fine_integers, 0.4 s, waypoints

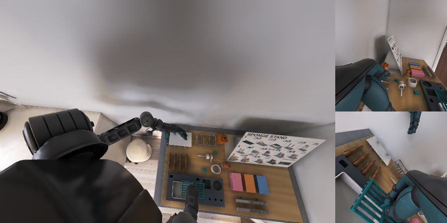R 205 -182 101, 30 -21 -93, 75 66 9, 0, tips 15 38 124, 23 53 126, 6 54 125, -10 43 56. L 297 87 211, -15 -67 -73, -92 36 -15, 96, tips 15 12 123, 21 -106 124, 4 -106 125, -13 -107 122. Base. Camera 197 45 887, 25 30 -92, 77 -64 0
20486,-18175,10124,11577,25120,-936,48,1452,3806,12397,2345,5277,12552,565,5431,12495,-995,4305,5571,29679,8661,21136,13584,-21202,7052,9600,1505,1198,12309,2110,-10567,12423,399,-10621,12530,-1254,-10691,12154,0,0,0

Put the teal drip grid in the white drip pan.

16339,-15720,8718,11510,25736,-1935,0,1765,5822,11591,2049,4012,11988,525,4548,12041,-994,4313,5573,29655,8670,21116,13586,-21200,7054,9600,1502,1195,12310,2112,-10562,12425,399,-10616,12531,-1257,-10692,12153,9,-8,-1
